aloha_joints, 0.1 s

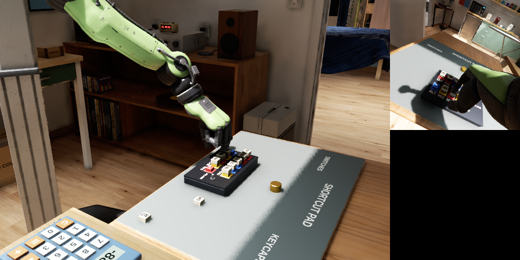R joints -16 30 68 -30 77, 314 -461 74, 12 15 -98, 51 -86 -7, 14, tips 15 26 124, 15 67 125, 7 43 74, -10 41 66. Torso joints 918. Base. Camera -91 -1170 445, 41 83 -37, 90 -44 0
[-0.286, 0.529, 1.190, -0.528, 1.350, 0.14, 0.015, 0.026, 0.124, 0.015, 0.067, 0.125, 0.007, 0.043, 0.074, -0.010, 0.041, 0.066, 0.918, 0.000, 0.000, 0.000]

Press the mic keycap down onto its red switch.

[-0.267, 0.514, 1.133, -0.484, 1.328, 0.14, 0.015, 0.026, 0.124, 0.015, 0.067, 0.125, 0.007, 0.043, 0.074, -0.010, 0.041, 0.066, 0.918, 0.000, 0.000, 0.000]
